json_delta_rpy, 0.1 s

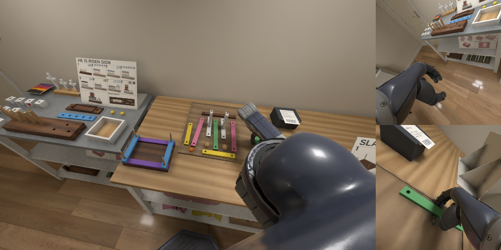R 255 -600 20, 0 0 -100, -73 -68 0, 30, tips 15 24 124, 24 69 125, 7 69 125, -10 40 66, -21 39 60. L 386 410 221, 0 0 -100, -99 -17 0, 32, tips 15 -23 124, 23 -70 125, 7 -70 125, -10 -40 66, -22 -39 59. Base. Head -34 46. Camera 98 -46 621, 57 -39 -72, -56 -83 0

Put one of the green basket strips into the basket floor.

{"right": {"grip": 0.30}, "left": {"grip": 0.34}}
